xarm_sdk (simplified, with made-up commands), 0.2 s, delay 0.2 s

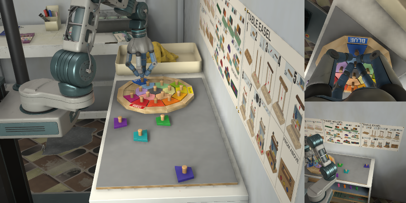R 423 246 78, 5 -5 -100, 99 -16 5, 19, tips 0 -22 155, 16 0 154, 0 17 154, -16 0 155. Base. Camera 490 -1137 655, -2 89 -46, 100 1 -3
arm.set_servo_cartesian([422.6, 245.6, 77.7, 176.9, 2.6, 80.9])
arm.set_gripper_position(103)
arm.move_thumb(0.0, -21.8, 155.4)
arm.move_index(16.2, 0.0, 154.3)
arm.move_middle(0.0, 16.6, 154.5)
arm.move_ring(-16.3, 0.0, 154.6)
base.move(0.0, 0.0, 0.0)

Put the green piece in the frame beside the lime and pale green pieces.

arm.set_servo_cartesian([451.6, 140.0, 87.2, 178.3, 1.4, 81.5])
arm.set_gripper_position(146)
arm.move_thumb(0.0, -23.5, 157.7)
arm.move_index(23.5, 0.0, 157.0)
arm.move_middle(0.0, 23.5, 157.2)
arm.move_ring(-23.2, 0.0, 157.3)
base.move(0.1, 0.0, 0.0)
